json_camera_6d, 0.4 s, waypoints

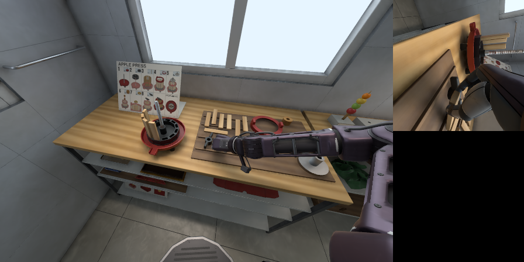R 102 73 585, 13 15 98, -98 -14 15, 13, tips 13 21 105, 12 56 106, 5 36 60, -8 34 53, -18 33 48. Base. Camera 525, 0 -71 -70
{"arm": {"position": [0.102, 0.073, 0.585], "rotation": [-0.158, 0.979, -0.130, -0.979, -0.139, 0.148], "gripper": 0.013, "thumb": [0.013, 0.021, 0.105], "index": [0.012, 0.056, 0.106], "middle": [0.005, 0.036, 0.060], "ring": [-0.008, 0.034, 0.053], "little": [-0.018, 0.033, 0.048]}, "base": [0.000, 0.000, 0.000]}

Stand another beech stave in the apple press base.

{"arm": {"position": [0.115, -0.050, 0.554], "rotation": [-0.156, 0.979, -0.131, -0.980, -0.137, 0.144], "gripper": 0.000, "thumb": [0.013, 0.025, 0.104], "index": [0.013, 0.053, 0.105], "middle": [0.005, 0.036, 0.060], "ring": [-0.009, 0.034, 0.053], "little": [-0.018, 0.033, 0.048]}, "base": [0.000, 0.000, 0.000]}
